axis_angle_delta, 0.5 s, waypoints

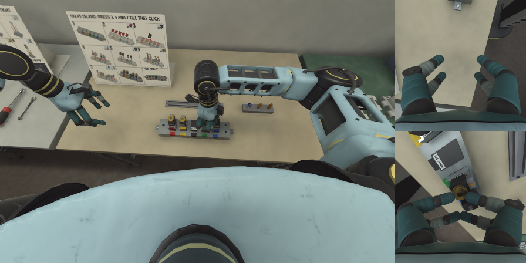R 349 -81 96, -9 -13 -99, 82 -57 0, 14, tips 19 -15 109, 19 15 109, -19 6 107, -19 -6 107. L 388 321 166, 0 -22 -98, -100 2 0, 58, tips 19 37 131, 19 -37 131, -19 -36 131, -19 37 131. Base. Camera 111 -4 574, 39 -4 -92, -9 -100 0

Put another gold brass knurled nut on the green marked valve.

right position: -0.9 1.6 -0.3; rotation: 0.00 0.01 -1.00 52.8; gripper: 0.0; thumb: 0.0 0.3 -0.1; index: 0.0 -0.6 -0.4; middle: 0.0 -0.2 -0.1; ring: 0.0 0.2 -0.2
left position: 0.0 0.0 0.0; gripper: 5.8; thumb: 0.0 0.0 0.0; index: 0.0 0.0 0.0; middle: 0.0 0.0 0.0; ring: 0.0 0.0 0.0
base: 0.0 0.0 0.0
